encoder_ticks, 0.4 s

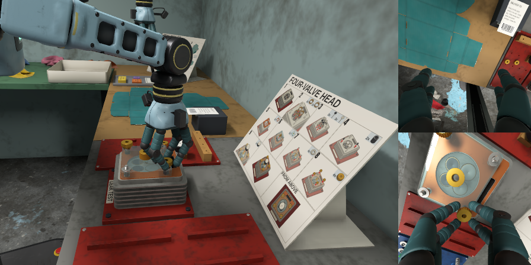R joints 24 96 -38 114 -91 75 -170, 373 -432 919, 0 0 -100, 98 20 0, 13, tips 18 -15 131, 19 15 131, -19 15 131, -19 -15 131. L joints 104 32 -90 83 -79 99 -37, 518 134 1090, 0 0 -100, 0 -100 0, 112, tips 19 66 131, 19 -66 131, -19 -66 131, -19 66 131. Torso joints 712. Base. Camera 155 -934 1213, 47 80 -38, 87 -48 7
2320,3139,1617,3347,1016,2901,112,13,18,-15,131,19,15,131,-19,15,131,-19,-15,131,3230,2408,1027,2996,1148,3172,1622,112,19,66,131,19,-66,131,-19,-66,131,-19,66,131,712,0,0,2048

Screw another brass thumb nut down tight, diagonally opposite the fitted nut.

2318,3139,1616,3346,1016,2900,269,4,18,-11,131,19,10,131,-19,11,131,-19,-11,131,3230,2408,1027,2996,1148,3172,1622,112,19,66,131,19,-66,131,-19,-66,131,-19,66,131,712,0,0,2048
